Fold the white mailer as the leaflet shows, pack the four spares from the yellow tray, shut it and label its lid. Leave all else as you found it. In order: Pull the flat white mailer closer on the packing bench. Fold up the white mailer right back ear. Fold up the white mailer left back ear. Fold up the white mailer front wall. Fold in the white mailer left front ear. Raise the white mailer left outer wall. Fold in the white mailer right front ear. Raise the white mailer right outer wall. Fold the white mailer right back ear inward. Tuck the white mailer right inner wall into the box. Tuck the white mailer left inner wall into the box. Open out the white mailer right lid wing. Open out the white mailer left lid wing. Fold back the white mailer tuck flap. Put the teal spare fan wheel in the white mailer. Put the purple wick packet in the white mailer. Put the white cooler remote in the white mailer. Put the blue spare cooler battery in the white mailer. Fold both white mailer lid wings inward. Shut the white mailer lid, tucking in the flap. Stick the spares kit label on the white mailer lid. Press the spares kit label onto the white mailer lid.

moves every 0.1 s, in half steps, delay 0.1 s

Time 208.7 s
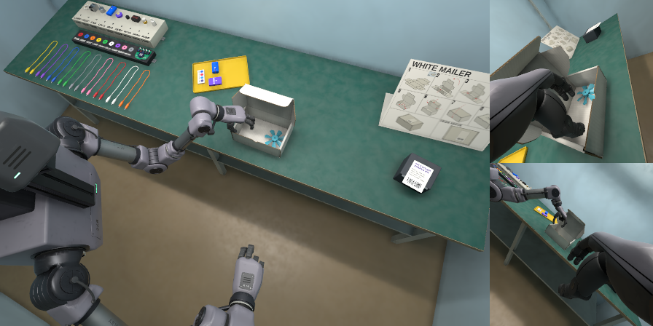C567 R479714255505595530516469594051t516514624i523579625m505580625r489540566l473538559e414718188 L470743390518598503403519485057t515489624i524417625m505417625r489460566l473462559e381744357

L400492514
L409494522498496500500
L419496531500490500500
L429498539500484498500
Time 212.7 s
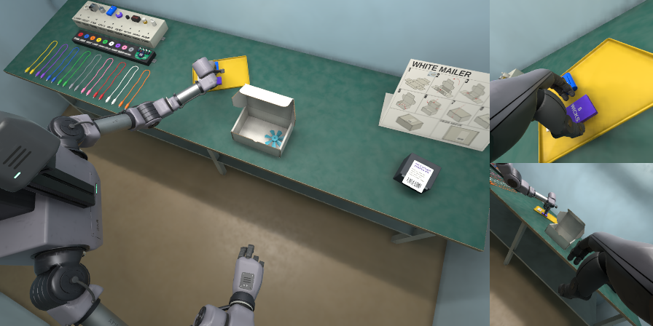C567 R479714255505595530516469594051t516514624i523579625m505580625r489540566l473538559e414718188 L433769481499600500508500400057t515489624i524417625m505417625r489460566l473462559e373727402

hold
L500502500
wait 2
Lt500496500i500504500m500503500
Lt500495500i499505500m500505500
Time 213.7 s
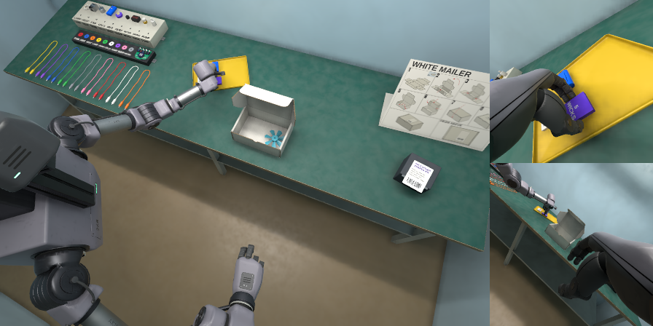C567 R479714256505595530516469594051t516514624i523579625m505580625r489540566l473538559e414718188 L433772481500600500508500400045t515484624i523424625m505424625r489460566l473462559e374727402

Lt500501500i500504500m500505500
Lt500498500i500501500m500501500
Lt501491499i500502500m500502499r500500498l500500499
Lt501484498i500504500m500504499r500500497l500500497
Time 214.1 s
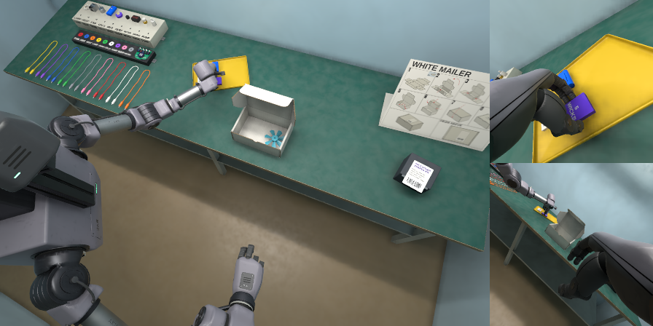C567 R479714256505595530516469594051t516514624i523579625m505580625r489540566l473538559e414718188 L433772481500600500508500400043t515484624i523426625m505426625r489460566l473462559e374727402

Li500506499m500505498
Lt501486498i499509499m500508498r500500497
Lt501486498m500509498r500500497l500500498
Ll500500498
Lt501485497r500500497l500500498
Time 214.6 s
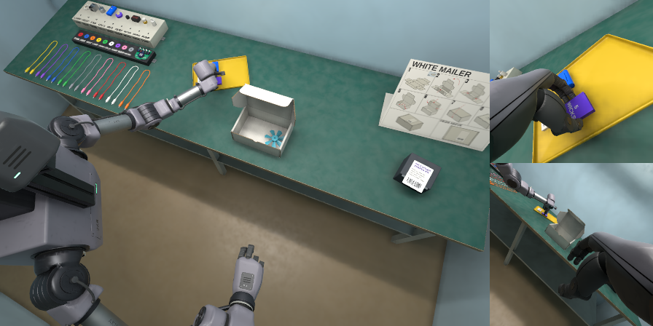C567 R479714256505595530516469594051t516514624i523579625m505580625r489540566l473538559e414718188 L433772481500600500508500400040t515481624i523426626m505427625r489460562l473462556e374727402

Lm500507498l500499498
hold
Lr500499497l500499498
L500488500
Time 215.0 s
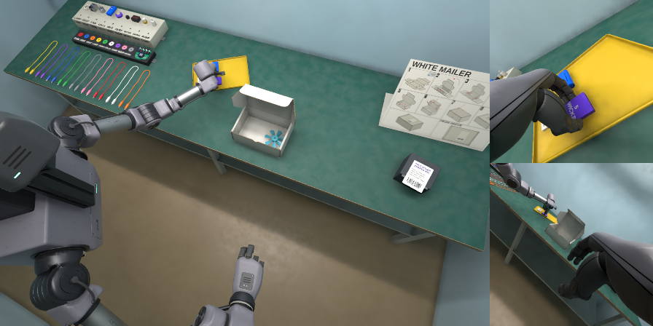C567 R479714256505595530516469594051t516514624i523579625m505580625r489540566l473538559e414718188 L433772481500600500508500400039t515481624i523427626m505427625r489460559l473461553e374727402

L500464500
L500436502r500499499l500499498
L500412502
L500396502
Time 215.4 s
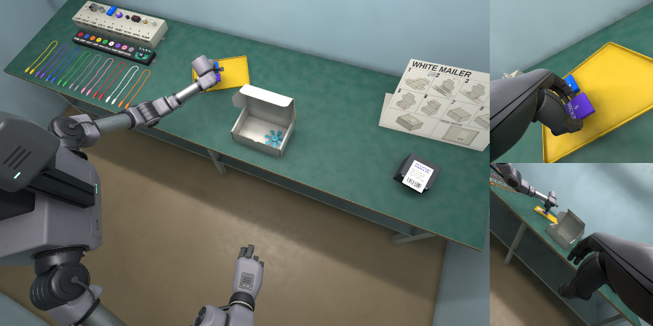C567 R479714255505595530516469594051t516514624i523579625m505580625r489540566l473538559e414718188 L433763481500600500508500400039t515481624i523427626m505427625r488458556l472461551e373727403

L500390500
L500416500
L500456500
hold
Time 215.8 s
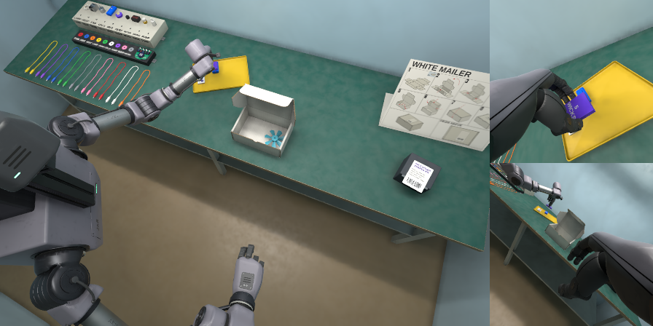C567 R479714256505595530516469594051t516514624i523579625m505580625r489540566l473538559e414718188 L433743482500600500508500400039t515481624i523427626m505427625r488458556l472460551e374722407

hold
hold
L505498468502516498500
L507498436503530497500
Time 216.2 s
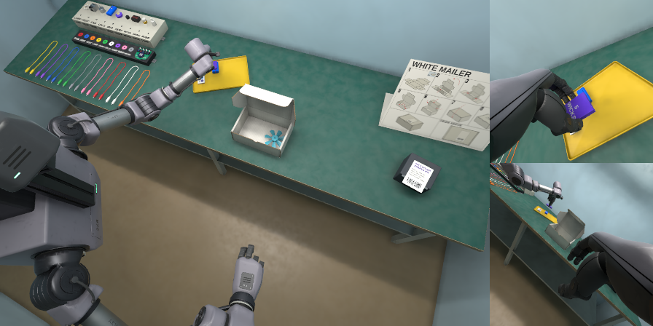C567 R479714256505595530516469594051t516514624i523579625m505580625r489540566l473538559e414718188 L433743481500600500507500400039t515481624i523427626m505427625r488458556l472460551e374721407

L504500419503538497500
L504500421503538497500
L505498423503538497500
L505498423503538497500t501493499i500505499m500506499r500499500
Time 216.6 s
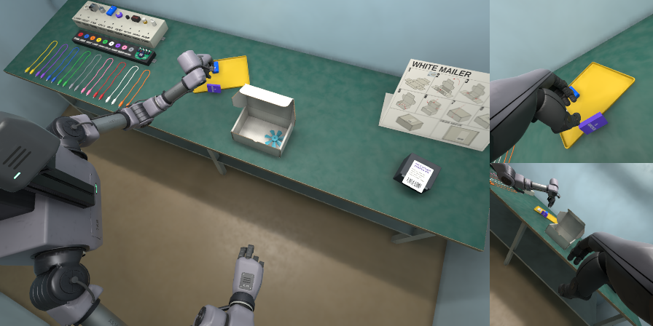C567 R479714256505595530516469594051t516514624i523579625m505580625r489540566l473538559e414718188 L434743465503600503480504402020t516469622i522434625m505433624r488458556l472460551e364729405

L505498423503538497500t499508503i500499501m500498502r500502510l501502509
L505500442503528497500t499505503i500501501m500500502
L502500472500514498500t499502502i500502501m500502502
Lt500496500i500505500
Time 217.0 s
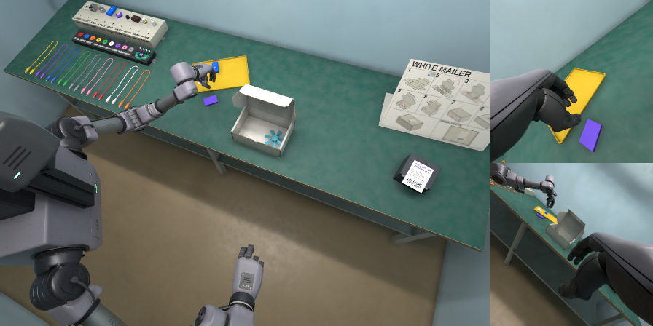C567 R479714255505595530516469594051t516514624i523579625m505580625r489540566l473538559e414718188 L436742452506600505459507409023t515472624i522435625m505434625r489460565l473462558e355735402

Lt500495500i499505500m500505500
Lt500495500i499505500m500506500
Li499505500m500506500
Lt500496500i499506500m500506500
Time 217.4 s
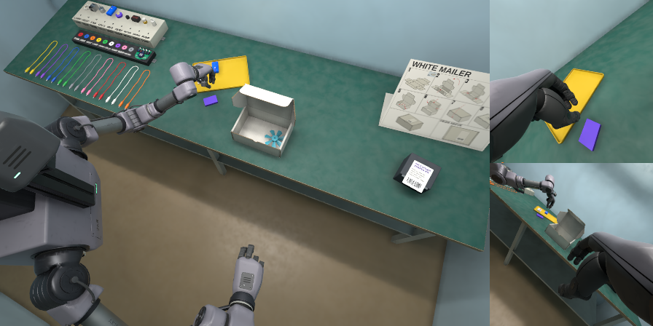C567 R479714256505595530516469594051t516514624i523579625m505580625r489540566l473538559e414718188 L436742452506600505459507409010t515466624i521441626m505441626r489460566l473462559e354735402

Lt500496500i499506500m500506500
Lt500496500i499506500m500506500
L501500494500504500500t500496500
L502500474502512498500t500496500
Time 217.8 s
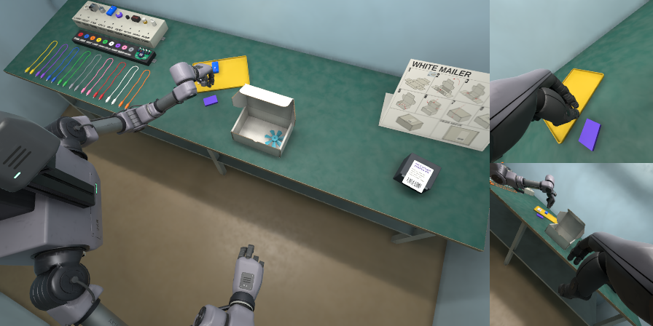C567 R479714256505595530516469594051t516514624i523579625m505580625r489540566l473538559e414718188 L436742452506600505458507409000t515462624i521448626m505448626r489460566l473462560e354735402

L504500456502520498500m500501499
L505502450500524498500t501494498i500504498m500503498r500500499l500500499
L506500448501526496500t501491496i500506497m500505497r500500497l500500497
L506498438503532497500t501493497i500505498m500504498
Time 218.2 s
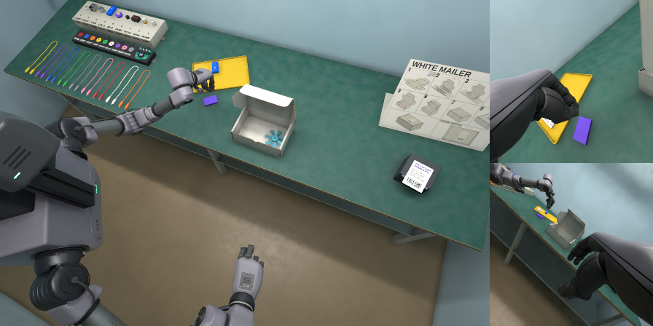C567 R479714255505595530516469594051t516514624i523579625m505580625r489540566l473538559e414718188 L437742443508600505446509416000t515459624i521449626m505450625r489460565l473462559e352737400

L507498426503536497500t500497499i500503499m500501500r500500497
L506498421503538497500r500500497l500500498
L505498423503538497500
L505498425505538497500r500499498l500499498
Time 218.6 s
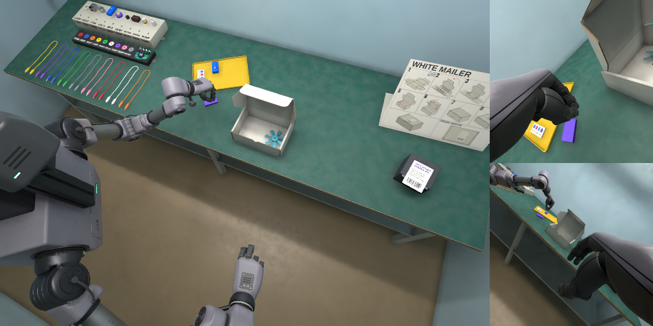C567 R479714255505595530516469594051t516514624i523579625m505580625r489540566l473538559e414718188 L438741428512599506426513433000t515459624i521449626m505451625r489460561l473462556e347741395

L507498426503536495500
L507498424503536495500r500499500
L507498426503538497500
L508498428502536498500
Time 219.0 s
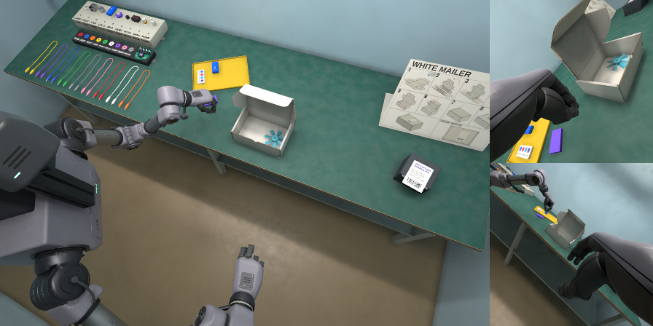C567 R479714256505595530516469594051t516514624i523579625m505580625r489540566l473538559e414718188 L439741412516599505412517456000t515459624i521449626m505451625r488459560l473461554e346746387

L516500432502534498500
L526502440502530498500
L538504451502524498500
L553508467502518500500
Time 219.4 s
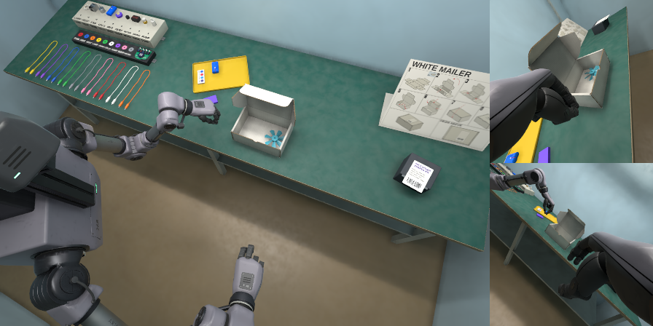C567 R479714255505595530516469594051t516514624i523579625m505580625r489540566l473538559e414718188 L443741398519598504404519478000t515459624i521449626m505451625r488459560l473461554e351750376

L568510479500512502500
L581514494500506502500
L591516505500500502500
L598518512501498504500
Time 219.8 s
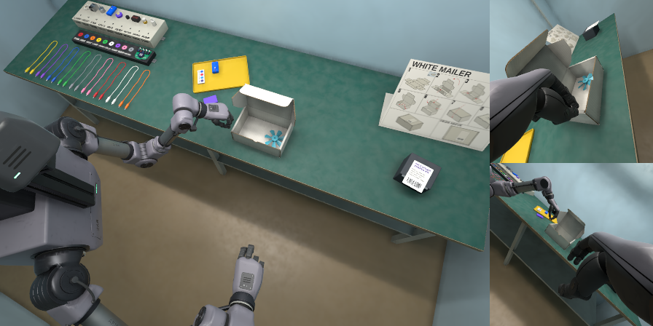C567 R479714256505595530516469594051t516514624i523579625m505580625r489540566l473538559e414718188 L458744395518598502403518485000t515459624i521449626m505451625r488459560l473461554e365749366

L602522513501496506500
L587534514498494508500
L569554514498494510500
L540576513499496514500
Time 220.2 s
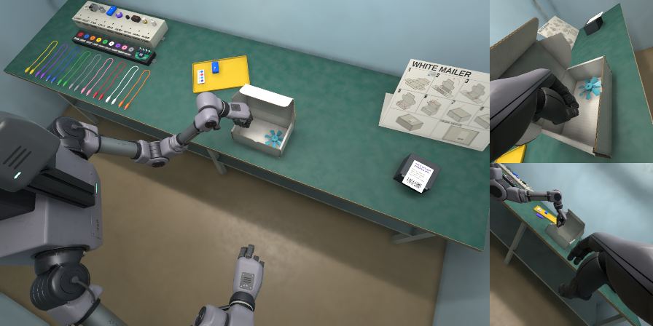C567 R479714256505595530516469594051t516514624i523579625m505580625r489540566l473538559e414718188 L478750397512599501402512483000t515459624i521449626m505451625r488459560l473461554e382742363

L518586510498498516500
L506582508499500514500
L503566505498500510500
L500550502
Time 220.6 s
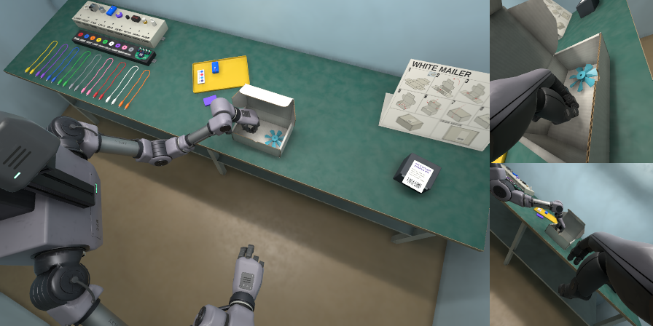C567 R479714256505595530516469594051t516514624i523579625m505580625r489540566l473538559e414718188 L481766399501600500402501482000t515459624i521449626m505451625r488459560l473461554e386739363

L500534502
L498516502
hold
L500500500t501496499
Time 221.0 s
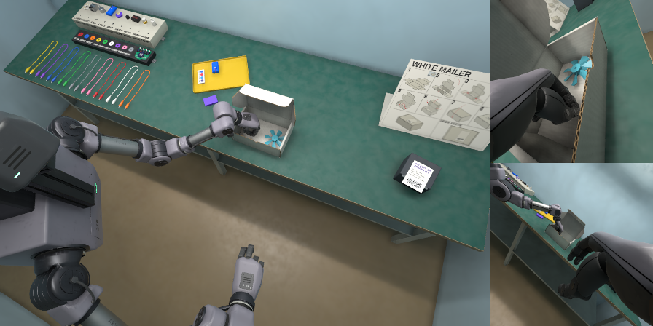C567 R479714256505595530516469594051t516514624i523579625m505580625r489540566l473538559e414718188 L481772399500600499402500482000t515459624i521449626m505451625r488459560l473461554e386739364

Lt501490497i500506498m500504498
Lt502486495i499508497m500506497r500500498l500499499
Lr500499497l500499498
hold
L498500500r500499498l500499498
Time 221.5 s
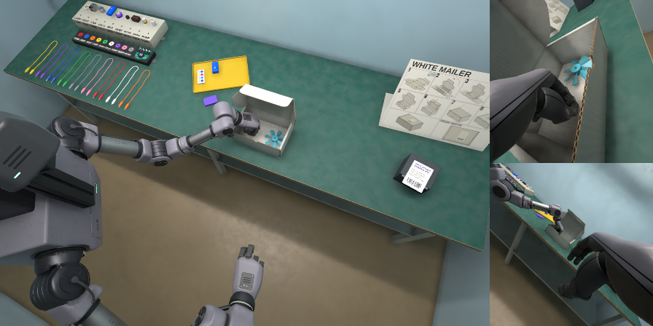C567 R479714256505595530516469594051t516514624i523579625m505580625r489540566l473538559e414718188 L481772399500600500402500482000t515458624i521449626m505452624r488458558l472460553e386740363

Lr500499498
hold
Ll500500499
L500498500
L498468498501500494500t501494497i500502498m500499499r500501501l500501501
L497424495503500488500t500512501i501489501m500483502r500502505l500501504
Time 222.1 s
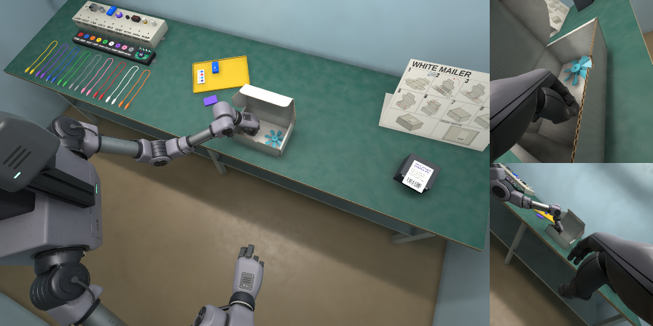C567 R479714256505595530516469594051t516514624i523579625m505580625r489540566l473538559e414718188 L481772399500600500402500482000t515458624i521449626m505452624r488457556l472460551e385740363

L491400494504500484500t500527501i503471501m500471502r501504507l501502507
L483398494504500484500t500530501i503469501m500469501r500502507l500501505
L461420491503502486500t500522500i502480499r500501506l500501504
L435440487500504490500l500501503
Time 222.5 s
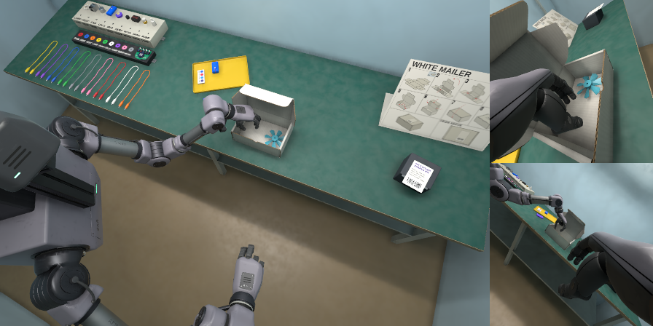C567 R479714256505595530516469594051t516514624i523579625m505580625r489540566l473538559e414718188 L479752398512599503402512482047t515483625i523421627m505422626r489460563l473462557e384741363

L413464486499504494500
L399474485499504494500l500500501
L396482486501504496500
L402486490501500496500
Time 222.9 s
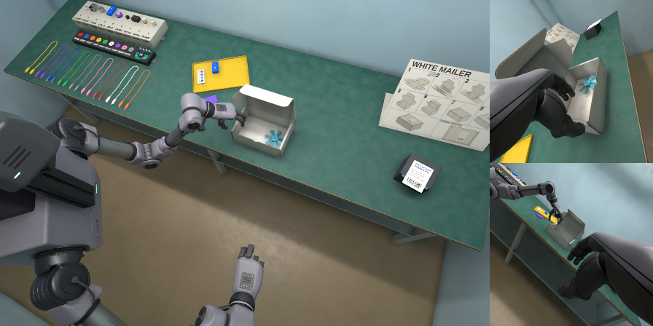C567 R479714256505595530516469594051t516514624i523579625m505580625r489540566l473538559e414718188 L461744395518598503403518485057t515490624i524418626m505417626r489460566l473463560e372747364

L416488499500494498500
L426492508498490498500
L441494517500482498500
L451498524500476498500
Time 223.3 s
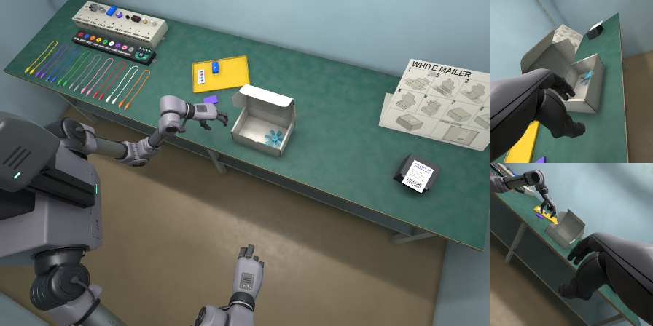C567 R479714255505595530516469594051t516514624i523579625m505580625r489540566l473538559e414718188 L444741395520598504404521480057t515490624i524418626m505417626r489460566l473462560e355751368

L467502529500470500500
L475504537500464500500
L482504541500462500500
L484504542502462500500
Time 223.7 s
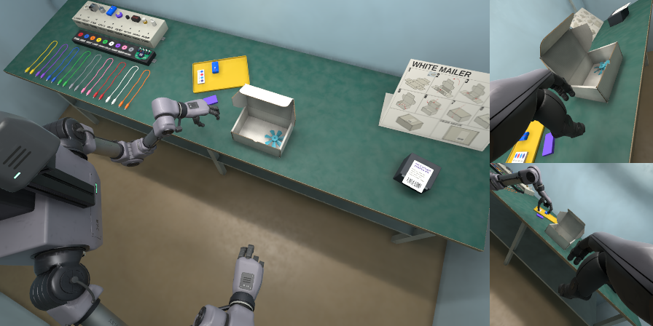C567 R479714256505595530516469594051t516514624i523579625m505580625r489540566l473538559e414718188 L437741402520598509412522458057t515490624i524418626m505417626r489460566l473462560e347752370

L482504543502462500500
L482504543502460500500
L484504543502460500500
L484506542502462500500
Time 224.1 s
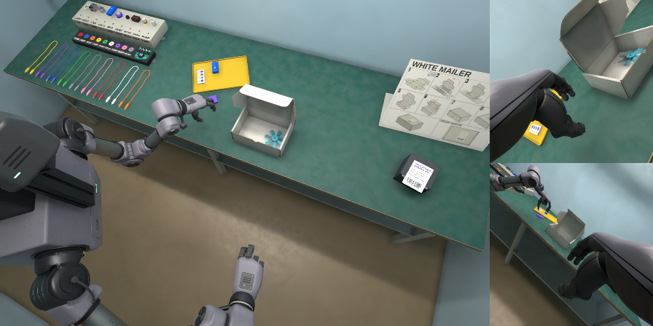C567 R479714256505595530516469594051t516514624i523579625m505580625r489540566l473538559e414718188 L433742411516598515427522435057t515490624i524418626m505417626r489460566l473462560e348752369

L484504542500462500500
L484504543502462500500
L484504543502462500500
L484504542502460500500
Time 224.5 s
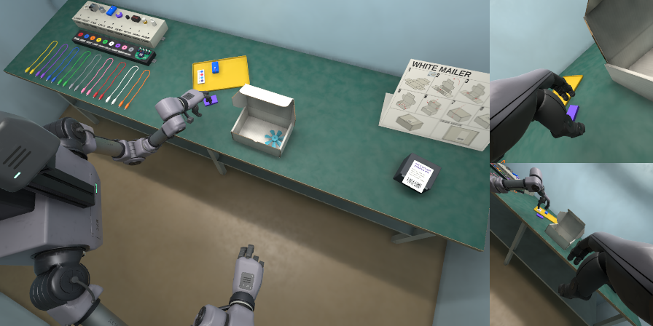C567 R479714256505595530516469594051t516514624i523579625m505580625r489540566l473538559e414718188 L429743420511597519448522418057t515490624i524418626m505417626r489460566l473462560e350752371

L484504542502460500500
L484504542502462500500
L482504543500462500500
L484504543500462500500
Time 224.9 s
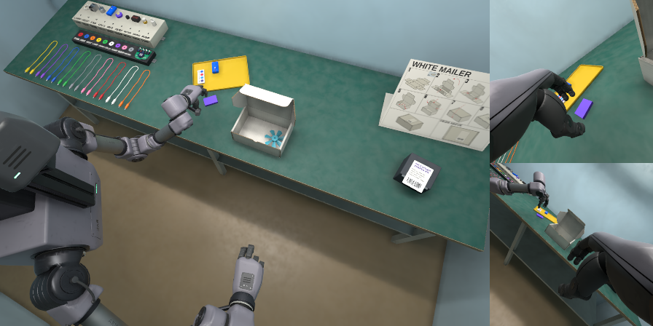C567 R479714256505595530516469594051t516514624i523579625m505580625r489540566l473538559e414718188 L426744429506597522473523407057t515490624i524418626m505417626r489460566l473462560e353750374

L484504543502460500500
L484504543502460500500
L484504543502462500500
L484504543502462500500
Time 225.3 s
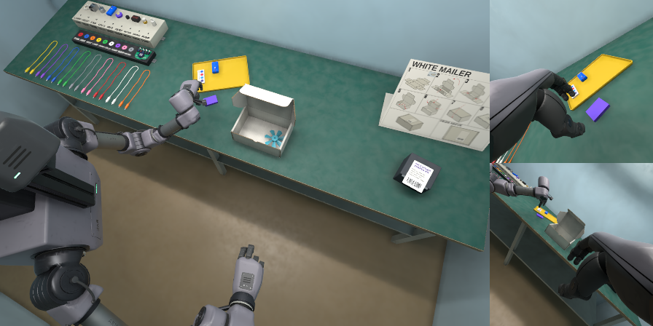C567 R479714255505595530516469594051t516514624i523579625m505580625r489540566l473538559e414718188 L422745439499597523501523403057t515490624i524418626m505417626r489460566l473462560e356748380

L484504543500462500500
L484504543500462498500
L488502532502472500500
hold
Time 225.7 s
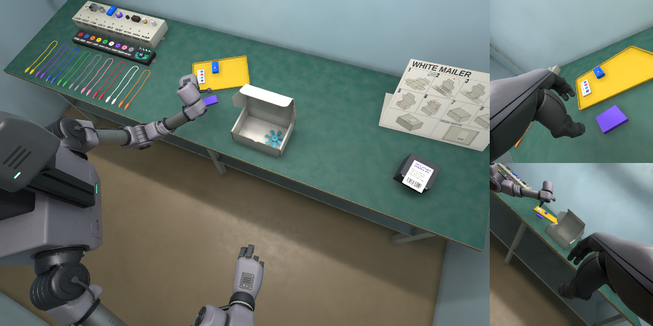C567 R479714256505595530516469594051t516514624i523579625m505580625r489540566l473538559e414718188 L418746448494597523527524407057t515490624i524418626m505417626r489460566l473462560e361744386

L500500500500498500500
hold
L500502500i500499500
L515524507490500498500t500501500m500499500
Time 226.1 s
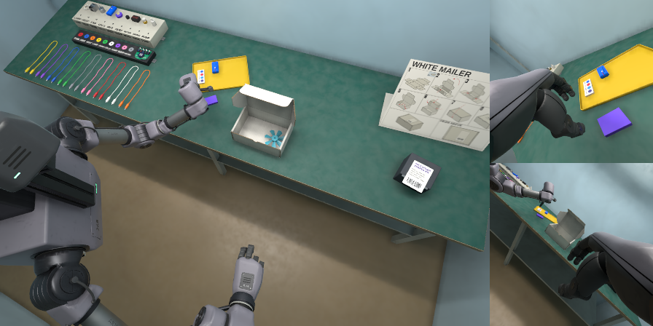C567 R479714256505595530516469594051t516514624i523579625m505580625r489540566l473538559e414718188 L418746448493597523529524407057t515490624i524418626m505417626r489460566l473462560e362743387

L534558514477502493500
L545578517471504491500i500499500
L543582516471504491500
L532578512479502493500
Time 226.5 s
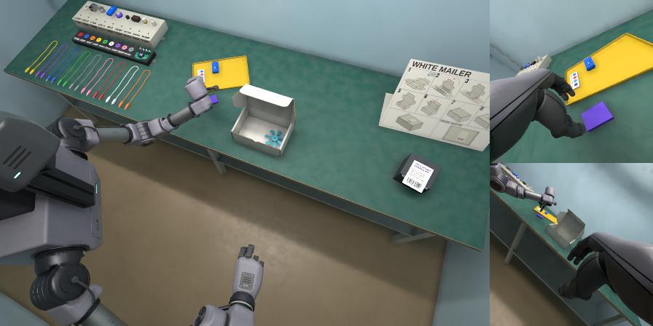C567 R479714256505595530516469594051t516514624i523579625m505580625r489540566l473538559e414718188 L425758450497600508529508405059t515490624i524417626m505416625r489460566l473462560e364741388

L515568506489500495500
L504554499
L500542498
L502524500
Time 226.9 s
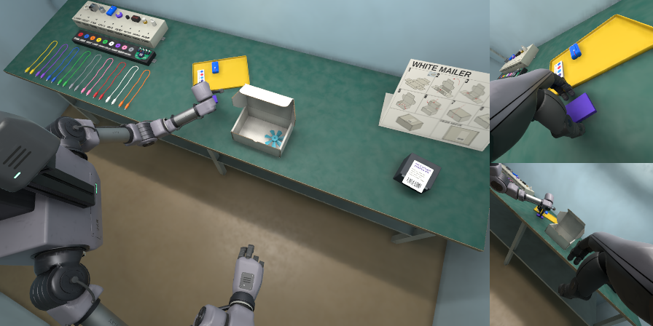C567 R479714255505595530516469594051t516514624i523579625m505580625r489540566l473538559e414718188 L428771451500600500529500404059t515490624i524416626m505416625r489460566l473462560e366741388

hold
L500502500
hold
Lt501499500m500501500
Lt500495500i500504500m500504500
Li500505500m500505500
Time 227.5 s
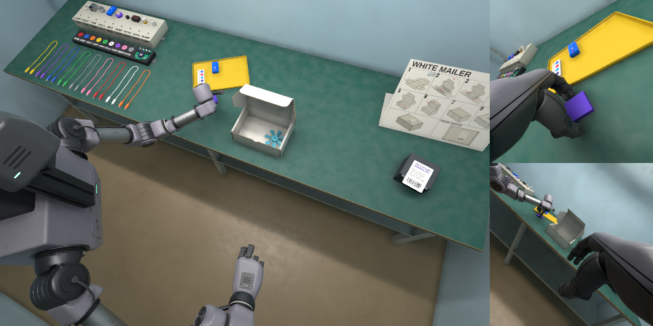C567 R479714256505595530516469594051t516514624i523579625m505580625r489540566l473538559e414718188 L428773451500600500529500404059t515491624i524416626m505417625r489460566l473462560e365741387

Lt500495500m500505500
Lt500495500i500505500m500505500
Li500505500m500505500
Lt500496500i500505500m500505500
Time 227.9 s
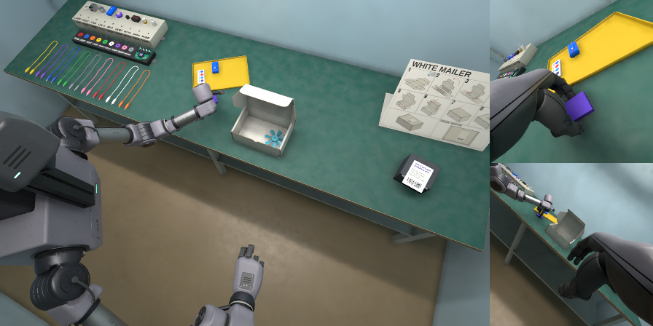C567 R479714256505595530516469594051t516514624i523579625m505580625r489540566l473538559e414718188 L428773451500600500529500404049t515487624i523421626m505423625r489460566l473462560e365741387

Lt500495500i499505500m500505500
Li499506500m500505500
Lt501500500i499506500m500502500
Li499506500m500499500
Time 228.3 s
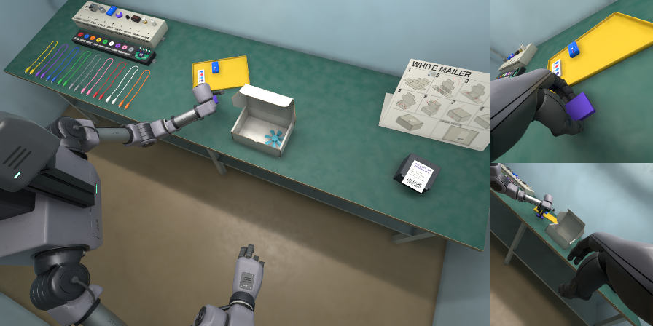C567 R479714256505595530516469594051t516514624i523579625m505580625r489540566l473538559e414718188 L428773452500600500529500404043t515485625i523427626m505428626r489460566l473462560e365741387

Lt501497499i500502499m500502499
Lt500489499i500504499m500504499r500500498l500500499
Lt500484498i500506498m500507498r500500497l500500497
Lt500483497i499508498m500507498
Lt501484498m500508498r500500497
